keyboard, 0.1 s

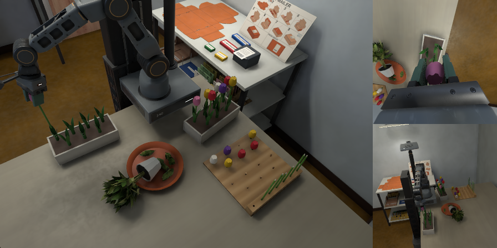R -529 731 703, -14 97 -21, -83 0 56, 34. Base. Camera 1058, 4 77 64, 100 -5 0

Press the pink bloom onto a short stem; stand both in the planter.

> f13 x6
